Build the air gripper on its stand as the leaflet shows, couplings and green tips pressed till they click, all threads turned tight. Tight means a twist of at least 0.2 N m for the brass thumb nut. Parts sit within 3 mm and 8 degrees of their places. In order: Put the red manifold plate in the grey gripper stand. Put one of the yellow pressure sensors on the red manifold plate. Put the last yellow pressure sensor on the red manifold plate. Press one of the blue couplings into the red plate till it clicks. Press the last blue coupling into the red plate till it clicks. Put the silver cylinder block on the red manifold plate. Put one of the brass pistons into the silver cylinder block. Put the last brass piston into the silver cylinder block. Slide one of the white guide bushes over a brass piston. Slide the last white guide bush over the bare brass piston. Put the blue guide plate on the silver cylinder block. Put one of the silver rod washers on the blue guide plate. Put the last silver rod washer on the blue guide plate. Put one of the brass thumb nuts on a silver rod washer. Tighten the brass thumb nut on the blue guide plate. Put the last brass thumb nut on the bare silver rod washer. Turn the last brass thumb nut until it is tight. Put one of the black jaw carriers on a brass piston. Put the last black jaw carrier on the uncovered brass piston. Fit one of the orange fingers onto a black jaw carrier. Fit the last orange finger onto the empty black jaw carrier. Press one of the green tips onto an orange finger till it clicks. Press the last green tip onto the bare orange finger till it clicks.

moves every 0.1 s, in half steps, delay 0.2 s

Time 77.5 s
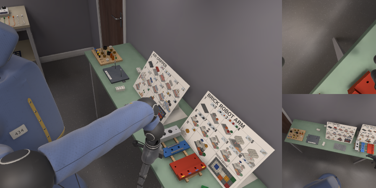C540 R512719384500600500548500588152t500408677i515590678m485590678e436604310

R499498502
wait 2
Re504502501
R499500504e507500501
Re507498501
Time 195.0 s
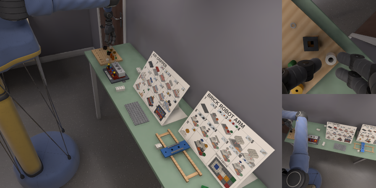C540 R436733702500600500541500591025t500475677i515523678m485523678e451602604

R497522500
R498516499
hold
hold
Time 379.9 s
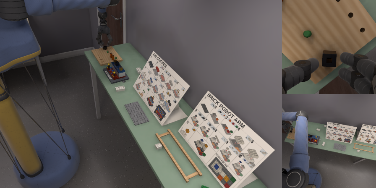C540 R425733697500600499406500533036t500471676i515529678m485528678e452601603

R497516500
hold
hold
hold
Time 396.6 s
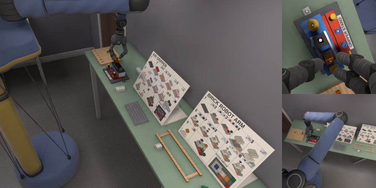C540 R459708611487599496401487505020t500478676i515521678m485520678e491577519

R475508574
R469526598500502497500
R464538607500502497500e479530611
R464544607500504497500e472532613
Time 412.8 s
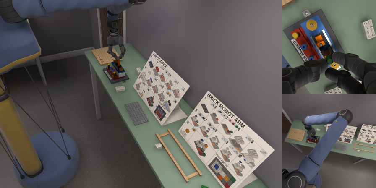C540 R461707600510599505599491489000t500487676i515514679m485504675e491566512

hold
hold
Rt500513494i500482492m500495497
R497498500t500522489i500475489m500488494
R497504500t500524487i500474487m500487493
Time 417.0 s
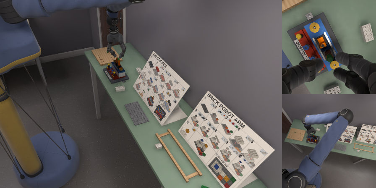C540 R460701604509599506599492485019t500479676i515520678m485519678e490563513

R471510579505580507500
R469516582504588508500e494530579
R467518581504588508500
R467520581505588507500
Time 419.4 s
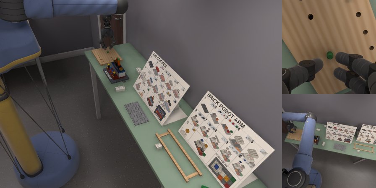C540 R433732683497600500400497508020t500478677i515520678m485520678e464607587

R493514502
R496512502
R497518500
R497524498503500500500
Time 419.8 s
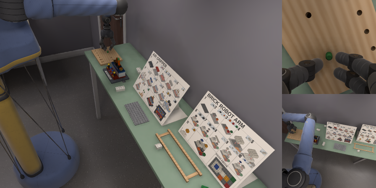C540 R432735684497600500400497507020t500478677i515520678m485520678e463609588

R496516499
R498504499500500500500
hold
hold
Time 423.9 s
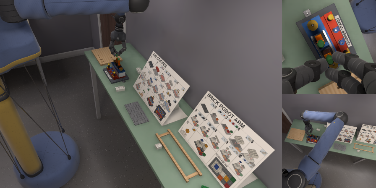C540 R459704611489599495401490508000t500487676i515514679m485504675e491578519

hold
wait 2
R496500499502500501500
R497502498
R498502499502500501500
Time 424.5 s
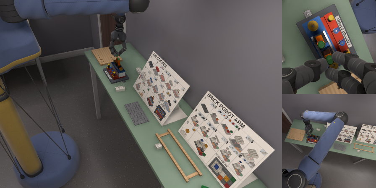C540 R459705611489599495401489508000t500487676i515514679m485504675e491578518

R497502500
R497508500
R497512500
R497508500t500506497
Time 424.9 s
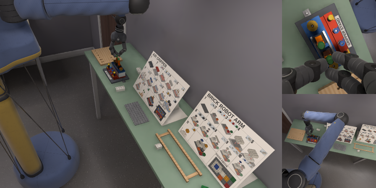C540 R459706611488599496401488508000t500488676i515514679m485504675e491580517

hold
hold
R497494500
R497484500
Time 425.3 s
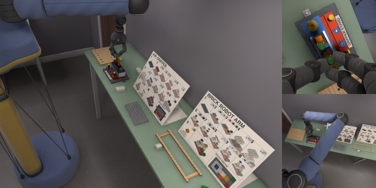C540 R459707611488599496401488508000t500488675i515515679m485504675e491580517

R496486502t500506498i500485494
hold
hold
hold
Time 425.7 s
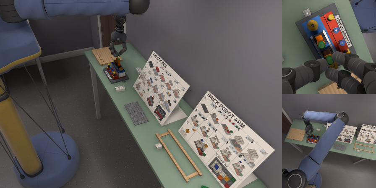C540 R459705611488599496401488508000t500487676i515514679m485504675e491579517

hold
hold
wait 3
R497498500502500497500
R497498500504500495500
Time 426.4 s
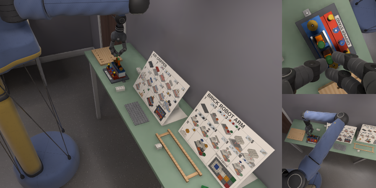C540 R459705611488599496401488508000t500487676i515514679m485504675e491579517

R496498499
R496500499
R497508500
R497514500
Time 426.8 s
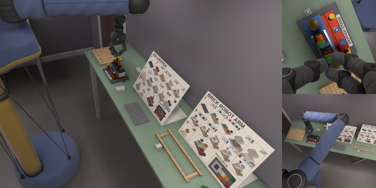C540 R459705611490599498401490508000t500487676i515514679m485504675e491579516

hold
R496500499
hold
hold
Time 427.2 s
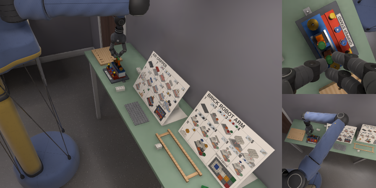C540 R459708611490599498401490507000t500487676i515514679m485504675e492581516

Rt500510496i500484493m500498499
R497498500t500518492i500477489m500491496
R497504500t500525488i500472486m500487494
R497510500m500488494
R497512500i500471485
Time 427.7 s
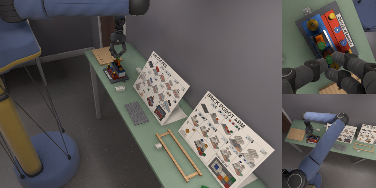C540 R459708611490599498401490507000t500488676i515514679m485501674e492581517

R496516499
hold
R497510500t500525486i500474488
R497498500500496500500
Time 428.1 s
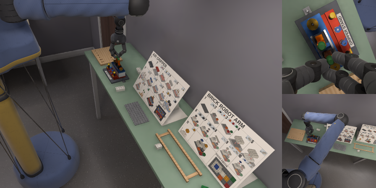C540 R459710611490599498401490507000t500489676i515514679m485499673e491582517

R496490499500492500500
R496484499501490498500
R497480500501490498500
R497486500500494500500e500490500
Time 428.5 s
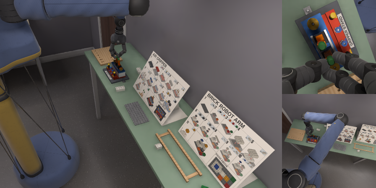C540 R459709611490599497401490503000t500490675i515515679m485499673e491581517

Re499492504
hold
hold
hold
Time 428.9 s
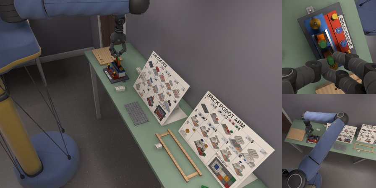C540 R459707611490599497400490500000t500490675i515515679m485499673e491579518

hold
R496504499
R496512499
Rt500524487i500472487
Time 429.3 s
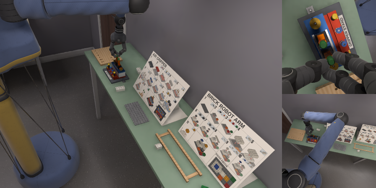C540 R459707611490599497400490500000t500490675i515515679m485499673e491579518

hold
R497498500
hold
hold
hold
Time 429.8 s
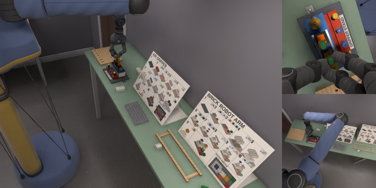C540 R459709611490599497400490500000t500490675i515515679m485499673e491580518

R497496500t500513494i500484494m500495498
Rt500501500i500498500m500499500
R497494500t500499500i500501500m500501500
R497490500t500498500i500502500m500503500
R497478500t500497499i500503499m500504500
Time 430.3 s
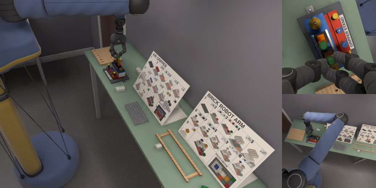C540 R459709611490599497400490500000t500488676i515516680m485500674e491580518

R496464499t500493500i500506499m500512502
R494458498500510497500t500482500i500514498m500522503
R492460494498524496500t500476501i500519499m500530504
R487458484498542493500t500473501i500524499m500532503e499480482
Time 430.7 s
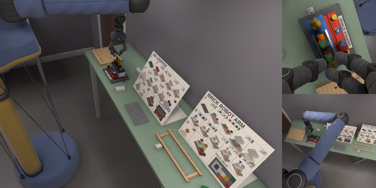C540 R459703611491600498400491503014t500480676i515522679m485510675e491577516

R483452476497558490500i500517500m500525502e498452480
R481448472499564492500m500516501e496450476
R478448473499562492500m500508500e498464473
R481464475499556494500e495462483
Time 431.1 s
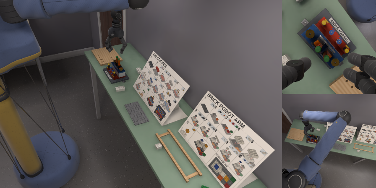C540 R457693606496600499409497542067t500454677i515544678m485542678e491568512

R486476482499548494500e496460489
R492488491500528497500e498486493
Re499498494
hold
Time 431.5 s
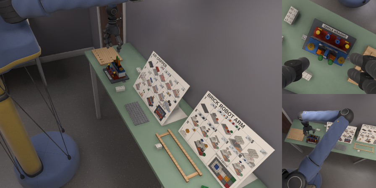C540 R454687602500600500428500570070t500453677i515545678m485545678e490562509

hold
hold
R496496499
hold
hold
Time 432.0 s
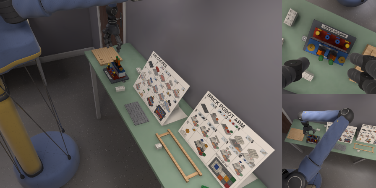C540 R454687602500600500429500570070t500453677i515545678m485545678e490561510

hold
hold
hold
hold
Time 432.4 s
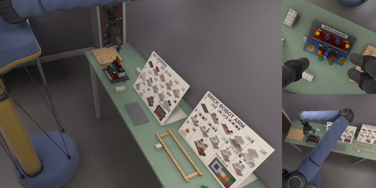C540 R454687602500600500428500570070t500453677i515545678m485545678e490561509

hold
hold
hold
hold
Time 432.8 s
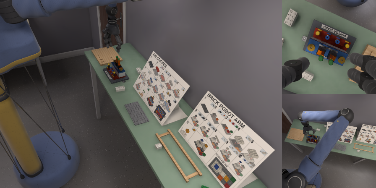C540 R454687602500600500428500570070t500453677i515545678m485546678e490561509

done
